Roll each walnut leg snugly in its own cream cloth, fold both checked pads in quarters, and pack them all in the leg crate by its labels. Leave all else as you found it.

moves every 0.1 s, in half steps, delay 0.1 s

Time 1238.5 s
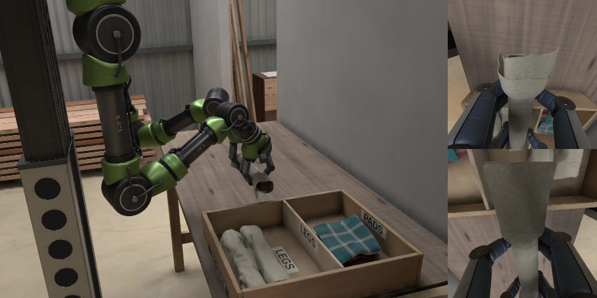C521 R519633527501599511404504474001t500490643i512507645m488510645e434611474 L511633554506599491597496525000t500510643i512496645m488495645e414611579

B500483500
B500483500
B500482501
B500483501
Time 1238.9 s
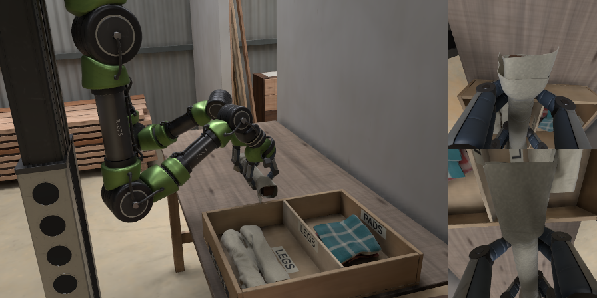C521 R521633520501599511404504474001t500490643i512507645m488510645e436611467 L513633547506599491597496525000t500510643i512496645m488495645e416611572

B500483500
B500483500
B499483500
B499484500
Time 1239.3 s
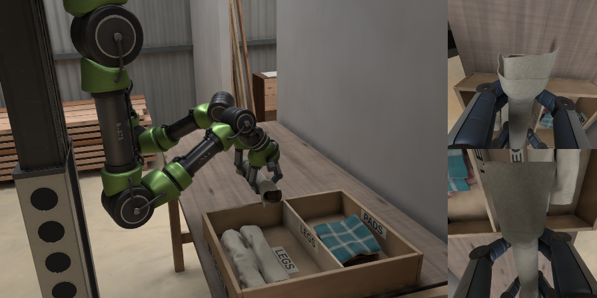C521 R523633513501599511404504473001t500490643i512507645m488510645e438611460 L515633540506599491597496526000t500510643i512496645m488495645e418611564

B500484500
B500484500
B500484500
B500484500
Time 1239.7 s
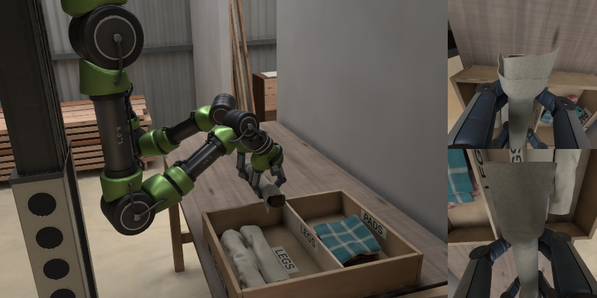C521 R525633506501599511404504474001t500490643i512507645m488510645e440611453 L517633533506599491597496525000t500510643i512496645m488495645e420611557

B500484500
B500485500
B500485500
B500486500
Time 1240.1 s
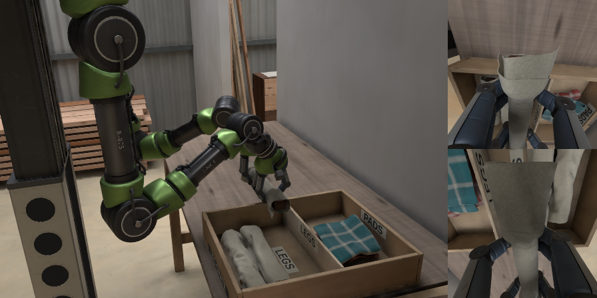C521 R527633499501599511404504474001t500490643i512507645m488510645e442611446 L519633526506599491597496526000t500510643i512496645m488495645e421611551

B500486500
B500486500
B500486501
B500487501
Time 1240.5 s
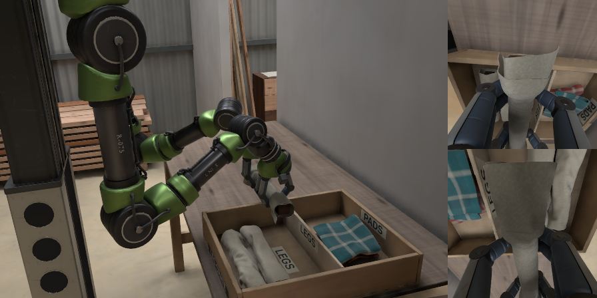C521 R528633493501599511404504474001t500490643i512507645m488510645e443611440 L520633520506599491597496526000t500510643i512496645m488495645e423611544

B500487500
B500488500
B500488500
B500488500
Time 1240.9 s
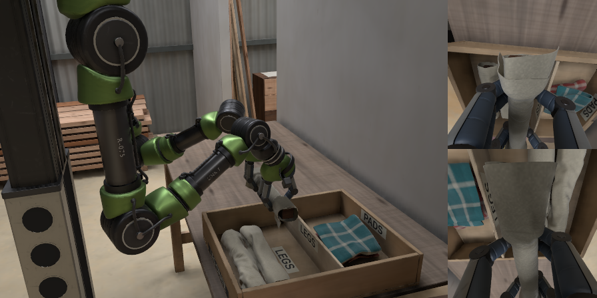C521 R530633488501599511404504473001t500490643i512507645m488510645e445611434 L522633515506599491597496526000t500510643i512496645m488495645e424611539

B500489500
B500490500
B500490500
B500490500
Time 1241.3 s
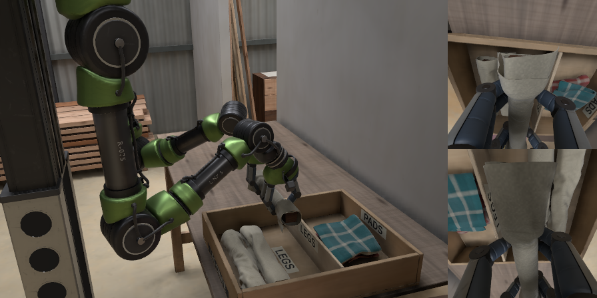C521 R531633483501599511404504473001t500490643i512507645m488510645e446611430 L523633510506599491597496526000t500510643i512496645m488495645e426611534

B499490500
B499491500
B500491500
B500492500
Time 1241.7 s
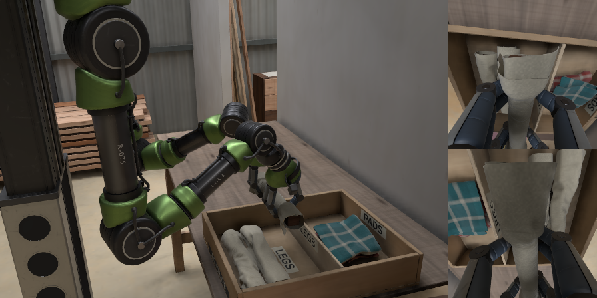C521 R532633479501599511404504473001t500490643i512507645m488510645e447611426 L524633506506599491597496526000t500510643i512496645m488495645e427611530

B500492500
B500493500
B500493500
B500494500
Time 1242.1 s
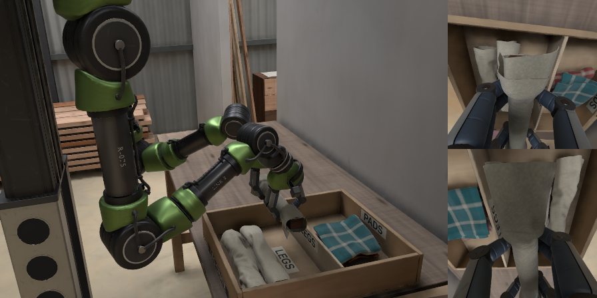C521 R533633476501599511404504473001t500490643i512507645m488510645e448611422 L525633503506599491597497526000t500510643i512496645m488495645e428611527

B500494500
B500495500
B500496500
B500496500
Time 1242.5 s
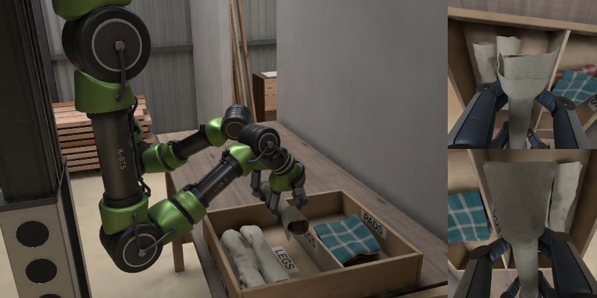C521 R533633473501599511404504473001t500490643i512507645m488510645e449611420 L525633500506599491597496526000t500510643i512496645m488495645e428611524

B500496500
B500497500
B500498500
B500498500
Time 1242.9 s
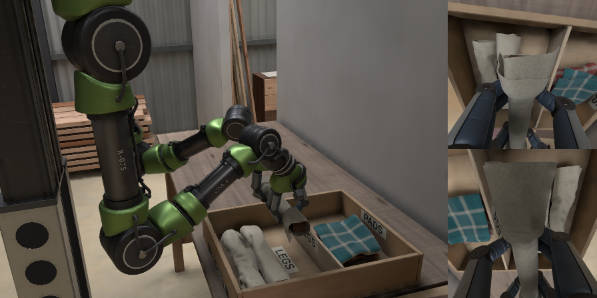C521 R534633472501599511404504473001t500490643i512507645m488510645e449611418 L526633499506599491597496526000t500510643i512496645m488495645e429611523

hold
hold
B500499500
hold
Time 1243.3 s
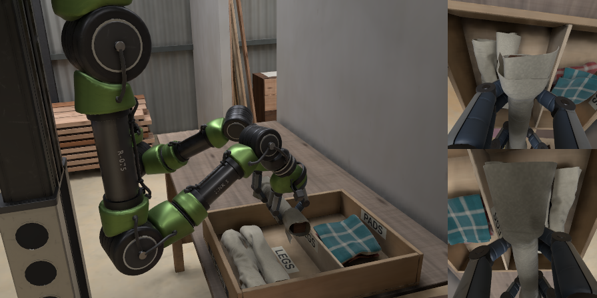C521 R534633472501599511404504473001t500490643i512507645m488510645e449611418 L526633499506599491597496526000t500510643i512496645m488495645e429611522

hold
hold
hold
R500504500 L500504500
R502510501501500498500 L502510501501500498500
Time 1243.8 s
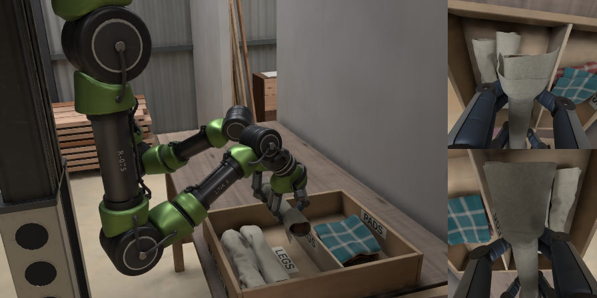C521 R534633471501599511404504473001t500490643i512507645m488510645e449611417 L526633498506599491597496526000t500510643i512496645m488495645e429611522

R506520500502500496500 L506520500502500496500
R509528499502500494500 L509530499502500494500
R509536499501502492500 L511538500503502493500
R509542499501502492500 L511542500501502492500
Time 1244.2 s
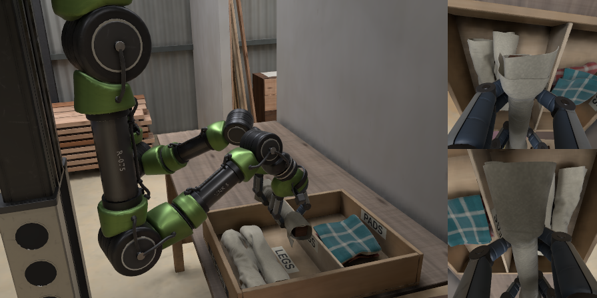C521 R535636472502599511404505473001t500490643i512507645m488510645e449611417 L527636498507599492597495526000t500510643i512496645m488495645e428611522

R509544499501502492500 L511544500501500492500
R509544499503500493500 L509544499501500492500
R509544499503500493500 L509546499
R507546499502500494500 L506546500502500494500
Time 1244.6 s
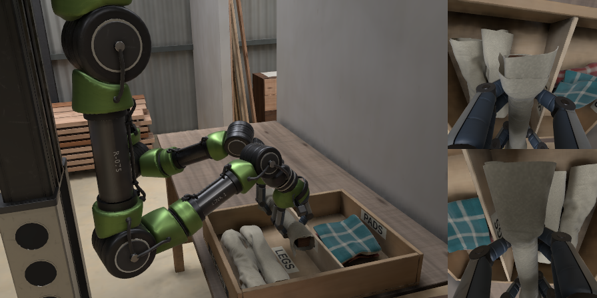C521 R537643472507599512404510474001t500490643i512507645m488509645e446611415 L529643498512599493596490525000t500510643i512496645m488495645e426611523

R504546500502500494500 L504546500502500494500
R504544500502500494500 L504546500502500494500
R503542499500500494500 L503544499500500494500
R503540499500500494500 L502542501500500494500
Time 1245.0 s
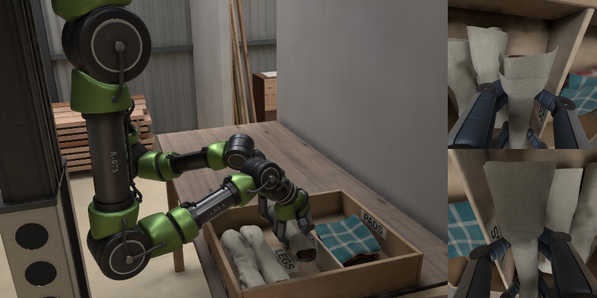C521 R539651472510599513404513474001t500490643i512507645m488509645e444611414 L531651498515599494596487525000t500510643i512496645m488495645e424611523

R500532500 L500534500
R498524499502500496500 L500524500
R498512499 L498514499501500498500
R498506499
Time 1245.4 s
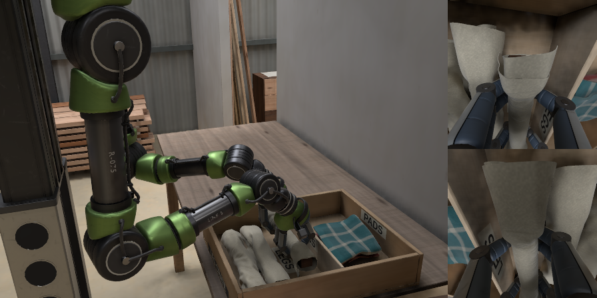C521 R539657472512598514405515474001t500491643i512507645m488509645e443611413 L531657498517598494596485525000t500510643i512496645m488495645e423611524

hold
hold
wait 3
R498500499 L498500499
R498504499499500502500 L498504499
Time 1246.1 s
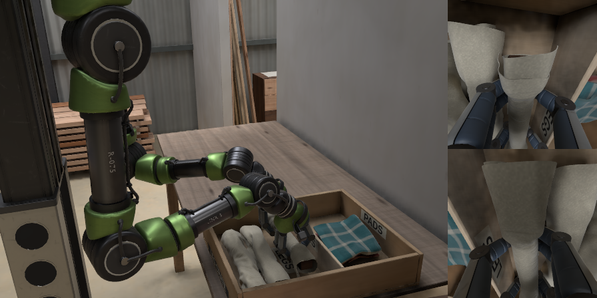C521 R539658471513598514405516474001t500491643i512507645m488509645e442611413 L531658498518598494596484525000t500510643i512496645m488495645e423611524

R498508499 L498508499499500502500
R498510499499500502500 L497512501
R496512500499500502500 L496512500498500504500
R496512500499500502500 L496514500
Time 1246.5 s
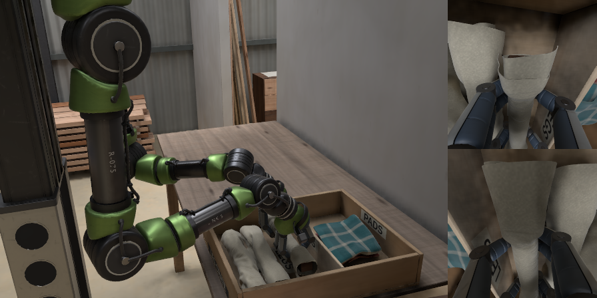C521 R539660471512598514404515474000t500491643i512507645m488509645e443611413 L531660498517598494596485525000t500510643i512496645m488495645e423611524

R494512500498500504500 L496512500498500504500
R494512498500500504500 L494512500498500504500
R494512498500500506500 L494512498500500504500
R493512497500500506500 L493512497500500506500
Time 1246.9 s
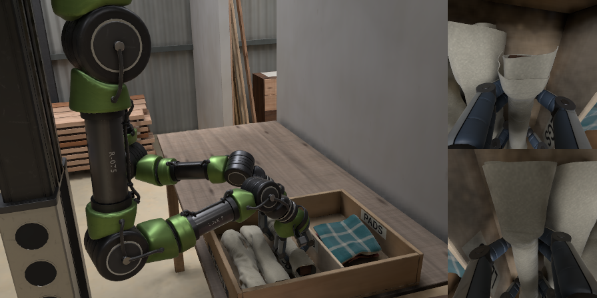C521 R539662471510599513404513474000t500491643i512507645m488509645e443611413 L531662498515599493596487525000t500510643i512496645m488495645e423611524

R493510497497500507500 L492512499499500508500
R490510498497500507500 L490510498497500507500
R490508498497500507500 L490508498497500507500
R490506498500500506500t500505499 L490506498498500506500
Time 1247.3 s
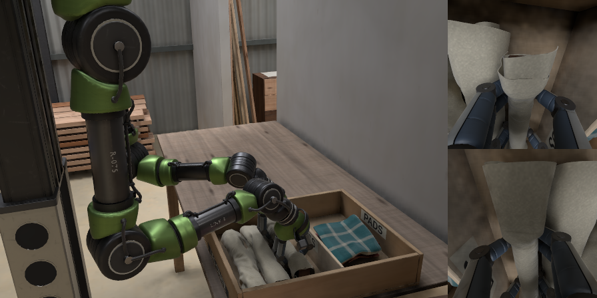C521 R537665471505599512404508474000t500491643i512507645m488509645e444611414 L530664498511599492597492525000t500510643i512496645m488495645e424611523

R492502499500500504500 L492504499500500506500
Rm500495498
R496500498499500502500t500505498i500496498
Ri500495499 L498498499500500500500
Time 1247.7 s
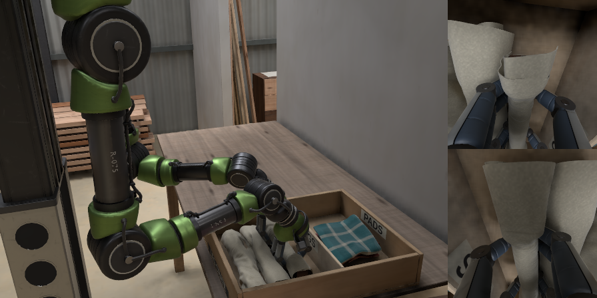C521 R536665471503599512404506474000t500491643i512507645m488509645e444611414 L528665498507599492597495525000t500510643i512496645m488495645e425611523

R498498499
hold
Rm500494498 L497500501
Rt500506498
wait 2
Rt500502499i500500499m500498499 Lt500499500i500499500m500500499
Rt500491501i500510501m500508501 L498498499t500509502i500488501m500489501
